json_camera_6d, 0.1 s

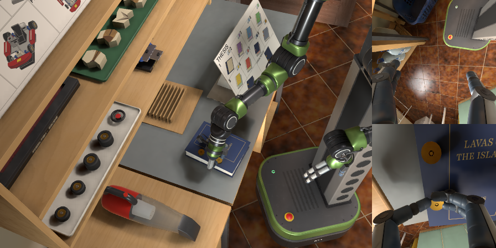R 123 148 1612, 10 52 85, 50 -76 41, 8, tips 0 -13 126, 12 3 125, -12 21 131. L 518 191 1518, -20 59 79, 95 -7 29, 126, tips 0 75 145, 12 -74 147, -12 -74 147. Base. Camera 1485, -8 -54 -84
{"right": {"position": [0.123, 0.148, 1.612], "rotation": [-0.858, -0.388, 0.337, 0.505, -0.762, 0.406], "gripper": 0.008, "thumb": [0.000, -0.013, 0.126], "index": [0.012, 0.003, 0.125], "middle": [-0.012, 0.021, 0.131]}, "left": {"position": [0.518, 0.191, 1.518], "rotation": [-0.224, -0.806, 0.548, 0.955, -0.069, 0.289], "gripper": 0.126, "thumb": [0.000, 0.075, 0.145], "index": [0.012, -0.074, 0.147], "middle": [-0.012, -0.074, 0.147]}, "base": [0.000, 0.000, 0.000]}

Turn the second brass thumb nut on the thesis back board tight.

{"right": {"position": [0.125, 0.149, 1.610], "rotation": [-0.828, -0.430, 0.358, 0.552, -0.736, 0.392], "gripper": 0.000, "thumb": [0.000, 0.001, 0.117], "index": [0.012, 0.001, 0.125], "middle": [-0.012, -0.002, 0.120]}, "left": {"position": [0.518, 0.191, 1.518], "rotation": [-0.223, -0.806, 0.548, 0.955, -0.068, 0.289], "gripper": 0.126, "thumb": [0.000, 0.075, 0.145], "index": [0.012, -0.074, 0.147], "middle": [-0.012, -0.074, 0.147]}, "base": [0.000, 0.000, 0.000]}
